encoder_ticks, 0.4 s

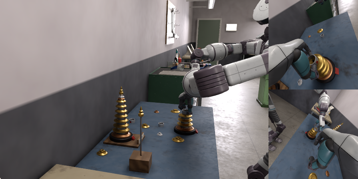R joints 119 87 -105 118 121 -61 -64, 505 -369 242, 0 3 -100, 11 99 3, 35, tips 23 20 139, 24 96 140, 9 55 93. L joints 99 43 -100 125 46 -48 41, 549 -29 123, 1 -2 -100, -57 82 -3, 23, tips 25 -27 134, 25 -87 135, 9 -54 82. Torso joints 481. Base. Camera 452 1531 603, 26 -94 -21, -96 -27 1
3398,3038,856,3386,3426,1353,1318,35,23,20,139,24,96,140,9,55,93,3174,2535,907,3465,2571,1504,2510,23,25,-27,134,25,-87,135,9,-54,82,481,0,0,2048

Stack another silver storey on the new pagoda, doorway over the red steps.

3397,3037,855,3385,3426,1354,1317,35,22,20,140,24,95,141,9,54,93,3132,2523,937,3486,2476,1406,2655,8,25,-33,131,26,-80,133,9,-55,79,482,0,0,2048
